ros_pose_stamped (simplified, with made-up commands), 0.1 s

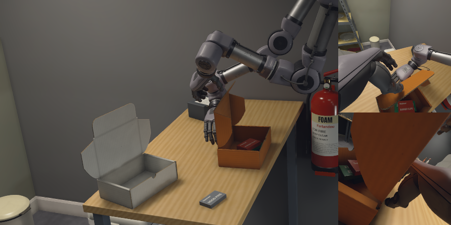R 446 16 891, -14 37 -92, 8 93 37, 61, tips 15 9 125, 24 85 125, 5 85 125, -14 85 122, -36 85 109. L 458 78 1119, -37 -54 -76, -91 36 20, 50, tips 15 -14 125, 23 -79 126, 5 -79 125, -14 -79 122, -35 -80 109. Base. Camera 173 1775 1665, 24 -91 -34, -97 -22 -11
right_pose: {position: {x: 0.4456, y: 0.0162, z: 0.8913}, orientation: {x: -0.027, y: -0.979, z: -0.189, w: 0.076}}
right_gripper: {position: 0.0607}
right_thumb: {thumb_x: 0.0150, thumb_y: 0.0089, thumb_z: 0.1245}
right_index: {index_x: 0.0239, index_y: 0.0846, index_z: 0.1254}
right_middle: {middle_x: 0.0050, middle_y: 0.0846, middle_z: 0.1253}
right_ring: {ring_x: -0.0142, ring_y: 0.0849, ring_z: 0.1217}
right_little: {little_x: -0.0360, little_y: 0.0850, little_z: 0.1094}
left_pose: {position: {x: 0.4580, y: 0.0775, z: 1.1193}, orientation: {x: 0.556, y: -0.755, z: 0.112, w: 0.329}}
left_gripper: {position: 0.0499}
left_thumb: {thumb_x: 0.0150, thumb_y: -0.0144, thumb_z: 0.1245}
left_index: {index_x: 0.0234, index_y: -0.0795, index_z: 0.1255}
left_middle: {middle_x: 0.0050, middle_y: -0.0793, middle_z: 0.1251}
left_ring: {ring_x: -0.0137, ring_y: -0.0793, ring_z: 0.1220}
left_little: {little_x: -0.0350, little_y: -0.0802, little_z: 0.1090}
base: {forward: 0.0000, left: 0.0000, turn_left: 0.000}

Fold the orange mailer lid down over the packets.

right_pose: {position: {x: 0.4446, y: 0.0157, z: 0.8909}, orientation: {x: -0.027, y: -0.979, z: -0.189, w: 0.076}}
right_gripper: {position: 0.0609}
right_thumb: {thumb_x: 0.0150, thumb_y: 0.0091, thumb_z: 0.1245}
right_index: {index_x: 0.0240, index_y: 0.0841, index_z: 0.1247}
right_middle: {middle_x: 0.0050, middle_y: 0.0848, middle_z: 0.1253}
right_ring: {ring_x: -0.0145, ring_y: 0.0850, ring_z: 0.1217}
right_little: {little_x: -0.0362, little_y: 0.0849, little_z: 0.1094}
left_pose: {position: {x: 0.4370, y: 0.0770, z: 1.1053}, orientation: {x: 0.556, y: -0.755, z: 0.114, w: 0.328}}
left_gripper: {position: 0.0502}
left_thumb: {thumb_x: 0.0149, thumb_y: -0.0145, thumb_z: 0.1246}
left_index: {index_x: 0.0233, index_y: -0.0796, index_z: 0.1253}
left_middle: {middle_x: 0.0050, middle_y: -0.0793, middle_z: 0.1247}
left_ring: {ring_x: -0.0137, ring_y: -0.0791, ring_z: 0.1220}
left_little: {little_x: -0.0353, little_y: -0.0804, little_z: 0.1090}
